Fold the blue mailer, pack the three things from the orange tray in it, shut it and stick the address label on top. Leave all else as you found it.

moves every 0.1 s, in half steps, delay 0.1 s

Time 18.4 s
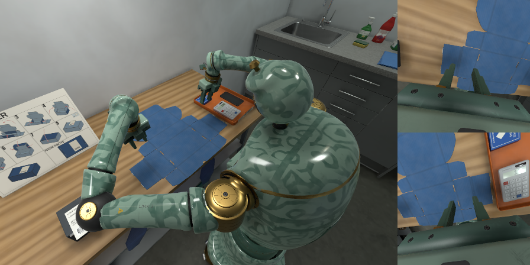C548 R512647434483599503570510570041e588613455 L445647366497598517570490570040e443618289

B506491506
L502498498 B504493504
B503496502
hold
hold
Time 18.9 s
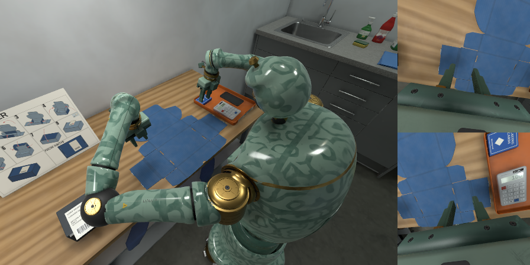C548 R512647436483599502569510571041e587613459 L445647368497598517569490571040e444618291

hold
hold
hold
hold
R487536509 L493534516
R473574520 L484570532
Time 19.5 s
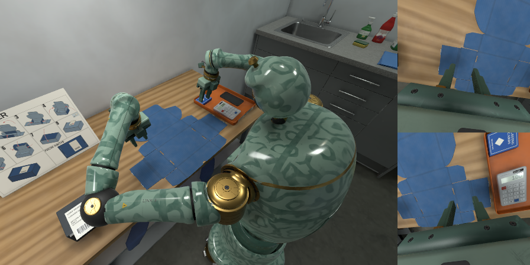C548 R511647436483598503569510571041e586615459 L445647368497598517569490571040e444619292

R466596525 L480590541
R466592525 L480588541
R470590522e485570485 L481586538
R468592523 L481586538
R466594523 L479588539
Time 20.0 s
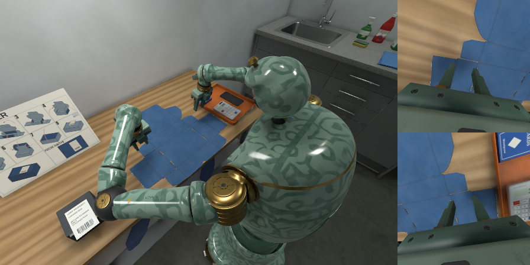C548 R503671442484599502569510571041e581632456 L440669379498599517569490571040e446633300

R470588522 L481584537
R480564514 L491562524e515542524
R491540504 L500538510
R498522498 L502522502
R500516498 L502516500
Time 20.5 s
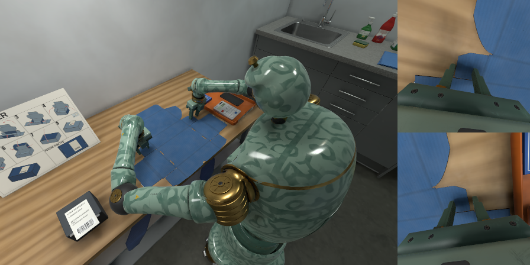C548 R497688446483599502570510571041e579641452 L437686385497599517569490572040e449642305

L500508500
L500504500
hold
hold
R496506493 L507504503
R493504485 L515502505
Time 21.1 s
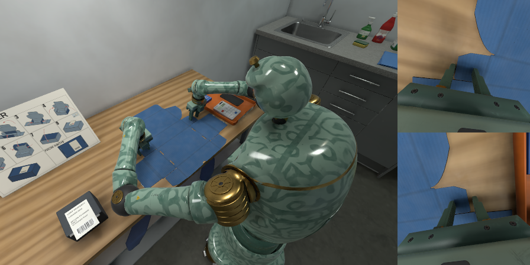C548 R497689446483599503569510571041e578641452 L437687385497598517569490572040e449642305

R487502478498498502500 L520502510
R481500477 L517500513
R473496485 L499496515
R459490488 L485490515
R451482489493500506500 L479482517507502493500
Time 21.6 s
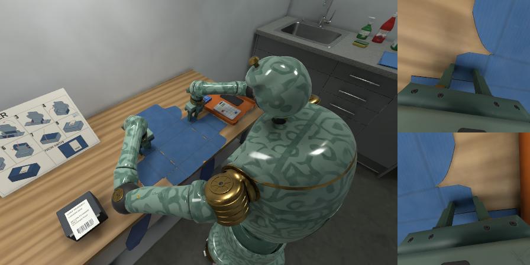C548 R494689444484599504569508572044e574640450 L436687386495599515569492572043e449641307

R451474488490500510500 L479476517510502490500
R446468486483498518506 L478470521517500484507
R443464483476498523500 L480466524522500477500
R452460475471500528500 L497462527527500472500
R463458469470500533500 L518462531531500469500
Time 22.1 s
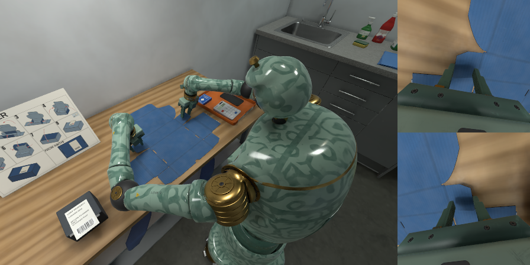C548 R484681444476597494568521571043e569638449 L428679388505597525568479570043e449638307

R466462462466500533500 L534464536533500469500
R461470459466498531500 L539470541534500467500
R456480454466498531500 L546480548532502467500
R453490450467500529510 L549492551530502467500
R454506452471500526500 L549510551527500470500
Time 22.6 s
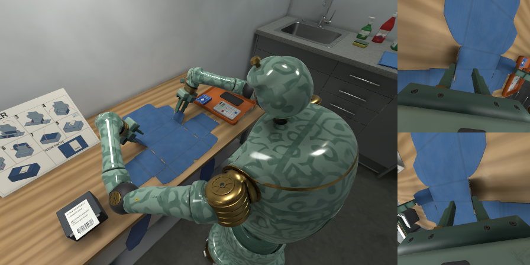C548 R475669436452583471557555561039e572642448 L435667396527583549559446560039e449640306

R456526456477500519492 L546526548522500477500
R455534458493500506500 L542532547509500494500
R463534458511500492500 L540532537492500512500
R473544467519500482500 L532544528482500520500
R479552478522502479500 L520550520478500521500
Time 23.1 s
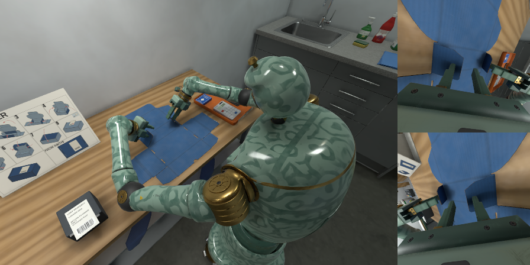C548 R465676425448578466554561557040e564646441 L445674407532578553555439557040e452646313

R487542488517502484500 L513542512485500515500
R494528493509500492500 L507526505493500507500
R500512498 L504514501
R500502500 L502504500498500502500
R500478498502500498500 L502480500496500503500
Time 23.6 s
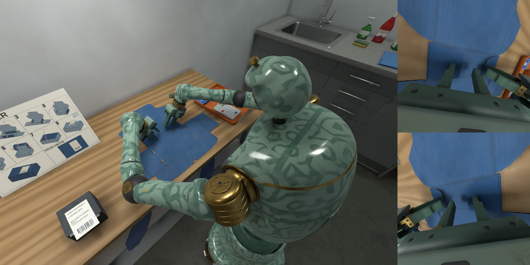C548 R463683423456586474560550563040e559646438 L447682409524586546560450562040e454646316

R500448498505500495500 L502450500495500505500
R502426500509500492500 L500426498493500507500
R512428498510500488500 L502426491489500508500
R540458478511498482500 L521458463482502510500
R571494457511496475500 L543492430476502511500
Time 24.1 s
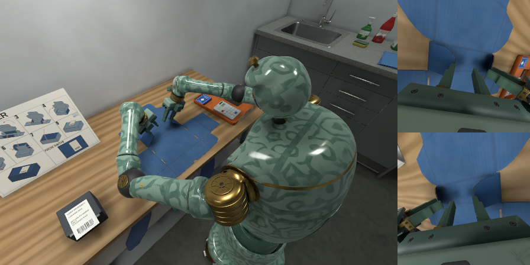C548 R464670423462590480563541566040e556635440 L448668408519590539563458565040e450637317

R591516455511496473500 L545514407473502509500
R599520464509498476500 L535518401477504509500
R602524479506498480500 L523522400481504506500
R604526489505498485500 L514524397485502505500e491502426
R604528489504498487500 L512526398486502503500
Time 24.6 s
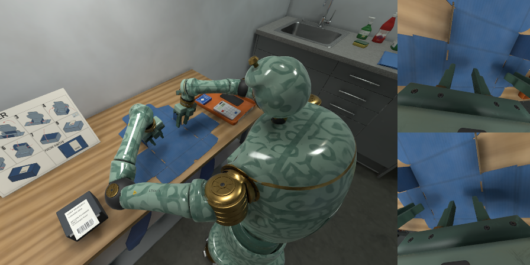C548 R488674415480597488568523570040e567634449 L457672385511597521568477570040e447634301

R603528485504498487500e558510527 L516528399488502502500
R603528483504498487500 L518528398488500502500
R602530481502500487500 L520528398488500502500
R602530481502500489500 L521528400490500502500
R594528483502498489500 L518528407490502502500
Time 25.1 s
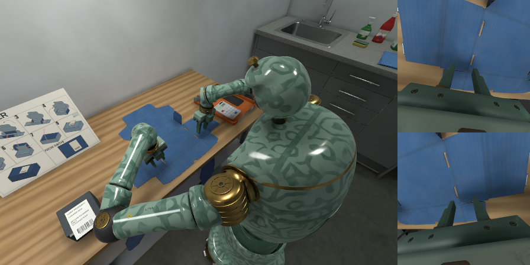C548 R514681411489599492569514571040e583636455 L461679359508599511569487572040e448634279

R561518490 L512518438
hold
R504502499 L502500498498500498500
R502500500500500498500 L500500500
hold
